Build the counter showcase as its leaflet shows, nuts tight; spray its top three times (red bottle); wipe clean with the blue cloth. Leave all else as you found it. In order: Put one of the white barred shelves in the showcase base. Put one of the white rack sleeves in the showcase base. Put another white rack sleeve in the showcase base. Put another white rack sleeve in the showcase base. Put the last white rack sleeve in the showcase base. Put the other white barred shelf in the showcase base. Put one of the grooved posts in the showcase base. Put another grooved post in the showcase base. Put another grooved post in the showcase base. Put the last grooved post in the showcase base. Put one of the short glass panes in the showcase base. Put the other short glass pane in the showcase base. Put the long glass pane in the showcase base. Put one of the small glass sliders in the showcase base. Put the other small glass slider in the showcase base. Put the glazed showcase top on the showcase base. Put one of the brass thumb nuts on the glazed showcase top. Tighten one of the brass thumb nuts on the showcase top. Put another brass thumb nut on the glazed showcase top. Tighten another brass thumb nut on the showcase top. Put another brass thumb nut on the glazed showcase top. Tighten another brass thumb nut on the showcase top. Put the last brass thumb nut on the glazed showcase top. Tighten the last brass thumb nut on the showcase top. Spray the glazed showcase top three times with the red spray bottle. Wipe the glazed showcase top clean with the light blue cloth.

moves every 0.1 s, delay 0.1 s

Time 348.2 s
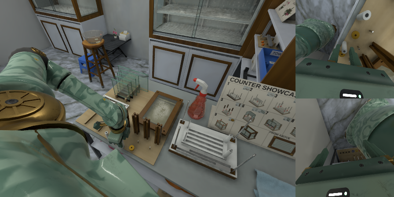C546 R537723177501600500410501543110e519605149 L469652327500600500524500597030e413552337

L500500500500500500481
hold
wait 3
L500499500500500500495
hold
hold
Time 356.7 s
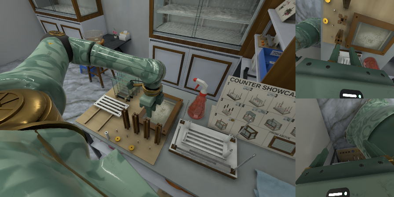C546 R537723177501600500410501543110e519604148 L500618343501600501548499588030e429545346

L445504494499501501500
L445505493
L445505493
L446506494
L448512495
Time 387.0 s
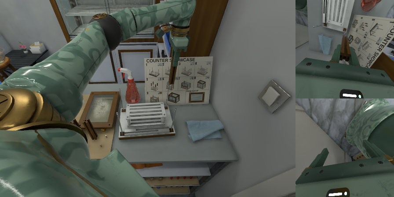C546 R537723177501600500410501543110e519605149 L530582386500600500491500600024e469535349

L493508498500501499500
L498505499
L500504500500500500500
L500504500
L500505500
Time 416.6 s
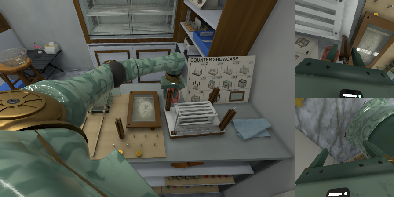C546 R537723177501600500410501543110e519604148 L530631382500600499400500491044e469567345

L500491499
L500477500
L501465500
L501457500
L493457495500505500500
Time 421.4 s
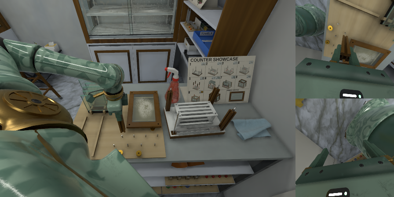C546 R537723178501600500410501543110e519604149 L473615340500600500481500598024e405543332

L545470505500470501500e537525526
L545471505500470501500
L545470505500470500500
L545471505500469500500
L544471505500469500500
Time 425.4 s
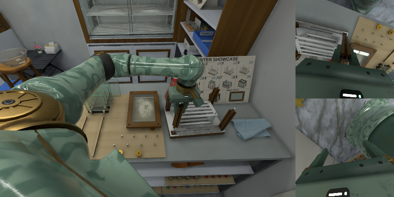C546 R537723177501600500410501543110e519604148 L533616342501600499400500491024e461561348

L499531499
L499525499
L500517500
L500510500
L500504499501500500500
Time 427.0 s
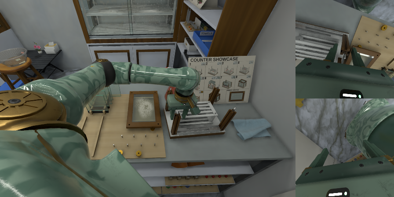C546 R537723177501600500410501543110e519604149 L533620342501600500400501491044e461564347

L485461507500506500500
L470472514499512501500
L458486520499516501500
L452498523500519500500e454500495
L450503524500520500500
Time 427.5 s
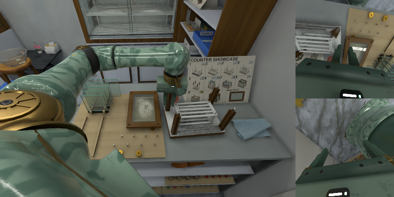C546 R537723177501600500410501543110e519605149 L519607349501600500401501511022e449556349

L450503524500520500500
L451503523499520500500
L451503523500520501500
L450502524500520501500
L450502524500520500500
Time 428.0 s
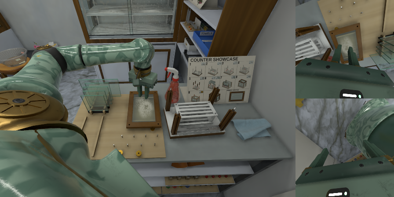C546 R537723177501600500410501543110e519605148 L492609362501600499412501548022e424554343

L451503524500519500500
L451503524500520500500
L450502524501520500500
L450502523501520500500
L450503523500520500500
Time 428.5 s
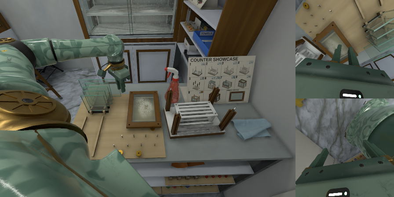C546 R537723177501600500410501543110e519605149 L462611378501600499439501579022e406544333

L451503523500520501500
L451502524501520501500
L450502524501520500500
L450502523501520500500
L451503523501520500500
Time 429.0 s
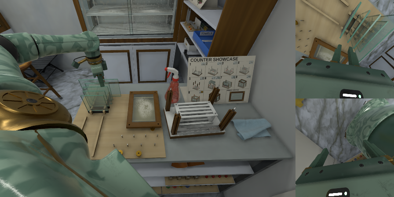C546 R537723177501600500410501543110e519605149 L437612390501600499470501595022e402540329

L454507522500519501500
L459511520500517501500
L474517512501511501500
L491520504501505501500
L499513501
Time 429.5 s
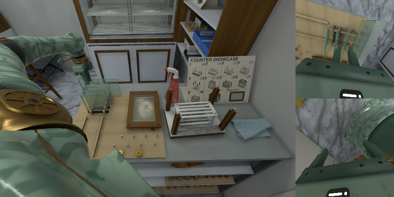C546 R537723177501600500410501543110e519605148 L417619399500600499497501600022e404543331

L501505500
hold
hold
L502509501501500499500
L503518501
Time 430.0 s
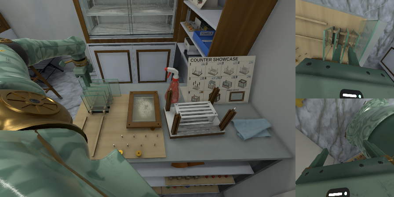C546 R537723177501600500410501543110e519605149 L417622400500600500498500600022e405544332

L502523501
L501523501
L500518500
L500512499
L500506499
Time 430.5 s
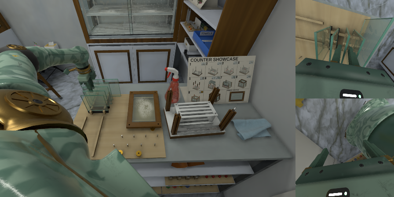C546 R537723177501600500410501543110e519605148 L418633400501600500498500600022e408549334

L500502500
hold
L500499500500500500478
hold
hold
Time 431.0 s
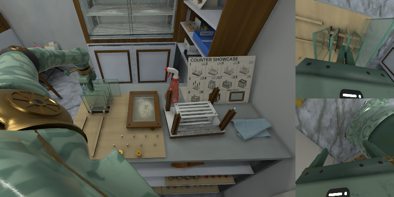C546 R537723177501600500410501543110e519605148 L418634400501600500498500600005e409550334

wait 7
L500487500
L501475500
L501464499
L500456499
L500451500
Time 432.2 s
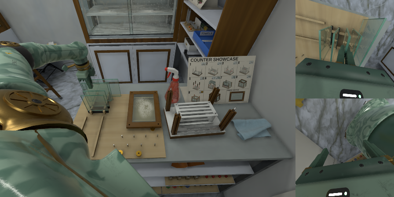C546 R537723177501600500410501543110e519605148 L418625400500600500498500600005e406546332

L501448500500499499500
L501447500
L501447500500500499500
L501447500
L501447500
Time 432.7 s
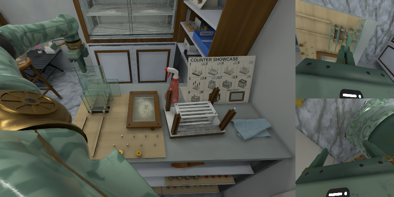C546 R537723177501600500410501543110e519605148 L418597400501600501498499600005e402538329

L502448500
L502451500
L501462500
L501474500
L501486500
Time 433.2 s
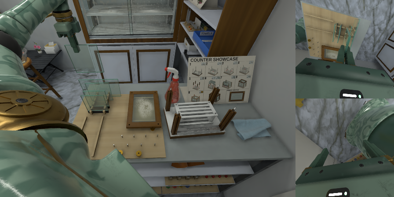C546 R537723177501600500410501543110e519605148 L417571400500600501498499600005e405539332

hold
L501499500
hold
hold
hold
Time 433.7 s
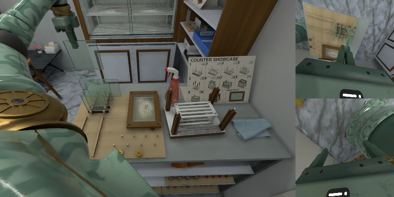C546 R537723177501600500410501543110e519605148 L418567400500600501498499600005e407539333

hold
hold
L501499498499500499500
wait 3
B501499496
B504497486
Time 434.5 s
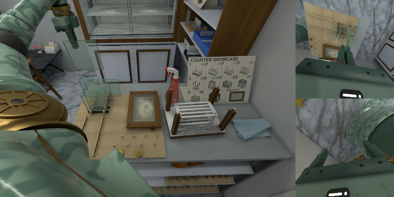C546 R537723177501600500410501543110e519605148 L418567400501600500498500600005e407539334

B509494471
B513491457
B516488445
B519485437
B520484432
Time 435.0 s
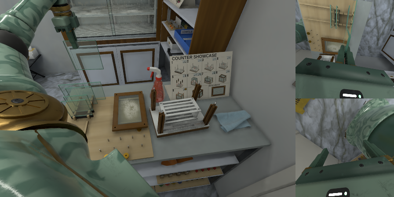C546 R537723177501600500410501543110e519604148 L418568400501600500498500600005e407539333

B520484431
B519485434
B518486440
B515489450
B511492463
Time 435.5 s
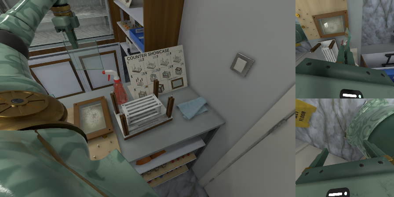C546 R537723177501600500410501543110e519604148 L418568400501600500498500600005e407539333

B507495477
hold
L498499499
hold
hold
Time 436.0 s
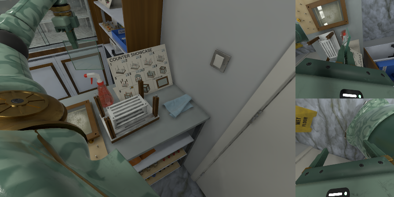C546 R537723177501600500410501543110e519604148 L418567400501600500498500600005e407539333

hold
L508491499500503500500
L517485499500506500500
L532491500500510500500
Re500500500 L544503500500515500500e510501507
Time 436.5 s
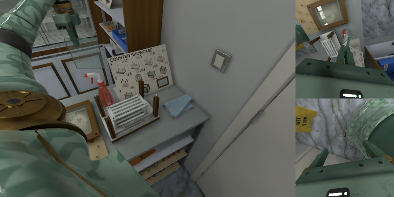C546 R537723177501600500410501543110e519605148 L421564400501600500502500600005e409540335

L549508500500517500500e510501507
L549508500500517499500e515505509
L549509499500517499500e517505511
L549509499500517499500e519504511
L549508500500517500500e522503511
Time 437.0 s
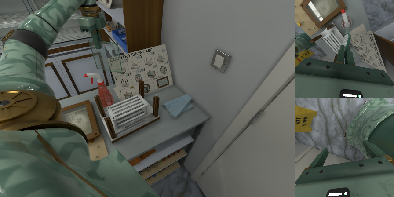C546 R537723177501600500410501543110e519604148 L450569399500600500535500594005e419542341

L549508500500517500500e525502512
L549508499500516499500e527507511
L549509499500516499500e530508511
L548509499500517500500
L548508499501517500500e533504509
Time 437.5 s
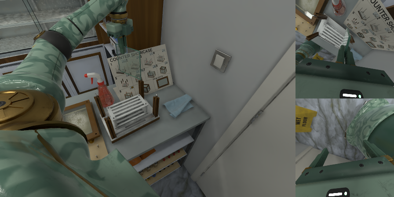C546 R537723177501600500410501543110e519605148 L474574399500600500561500580005e432545347

L549508499501517500500e536503508
L548509499500516500500
L542513500500514499500
L533518500500511499500
L517520499500507500500
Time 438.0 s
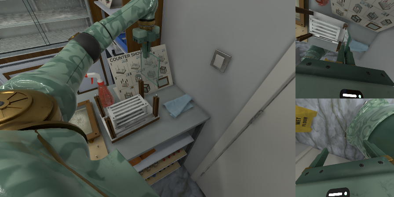C546 R537723177501600500410501543110e519605148 L500580399500600500582500557005e451548350

L505519499
L499511500
L499502500
hold
hold
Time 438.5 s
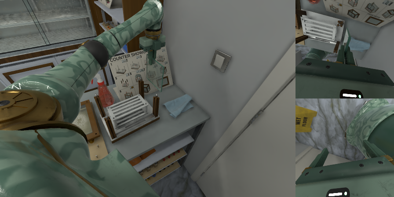C546 R537723177501600500410501543110e519604148 L505588399500600500585500552005e455552350

L491500495499500499500
L482502491498500497500
L479502490497500497500
L482502491497500498500
L490502495
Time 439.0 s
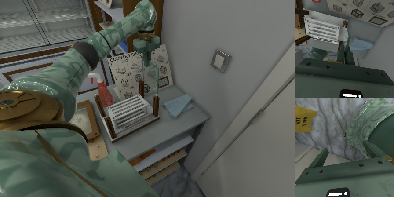C546 R537723177501600500410501543110e519605148 L497589395503600497586499552005e445554349

L497503498
L500503499
L500502500
L499501501
L499501501
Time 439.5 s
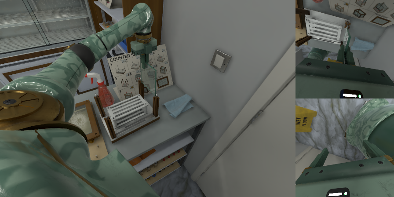C546 R537723177501600500410501543110e519605148 L496591395503600496586499552005e444555348

L501501499501500500500
L502502497502500501500
L502502496503500502500
L502502496502500502500
L501501497501500501500
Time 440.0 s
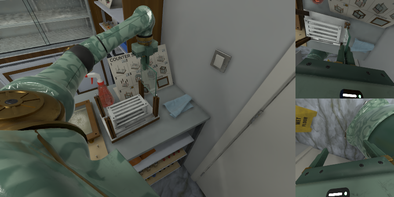C546 R537723177501600500410501543110e519605148 L497593394501600500586499552005e443556348

L500500499
hold
hold
L500506499
L501514499
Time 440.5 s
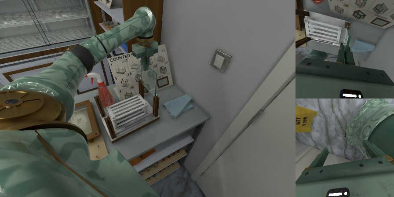C546 R537723177501600500410501543110e519605148 L497593394501600501586499552005e443556348

L500524499
L500532499
L500535499
L500535500
L500535500
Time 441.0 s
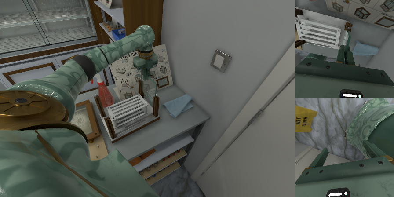C546 R537723177501600500410501543110e519605148 L497610394501600500586499552005e443563346

L500535499
L500531499
L500525499
L500516499
L500509499
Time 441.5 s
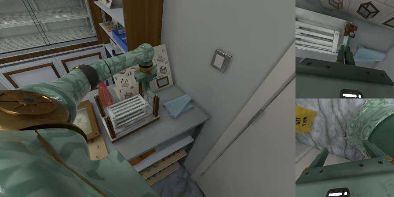C546 R537723177501600500410501543110e519604148 L497627394501600500585499552005e444570344

L500503500
L500502500500500500500
hold
hold
L500503500501500500517
hold
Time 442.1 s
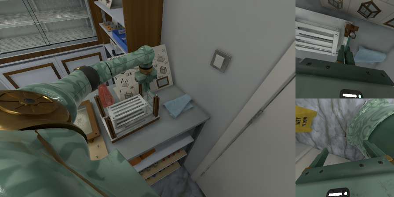C546 R537723178501600500410501543110e519605149 L497628394501600501585499552007e445571344

hold
L500500500500500500500
L500491500
L500479500
L500467500
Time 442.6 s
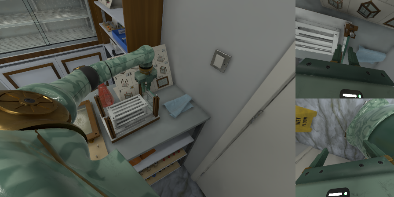C546 R537723177501600500410501543110e519605148 L497625394501600501585499552022e444570344

L500459500
L500460500
L500470500
L500482500
L500492500
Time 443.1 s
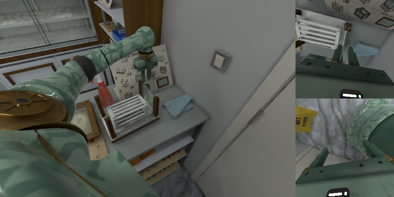C546 R537723177501600500410501543110e519605149 L497608394501600501585499552022e443563346

hold
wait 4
L501500500
hold
hold
hold
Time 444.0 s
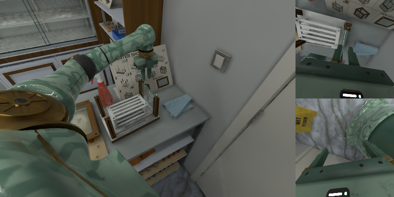C546 R537723177501600500410501543110e519605149 L498607394501600501585499552022e443563347

B498501500
B492503499
B484506499
B476509500
B469511500
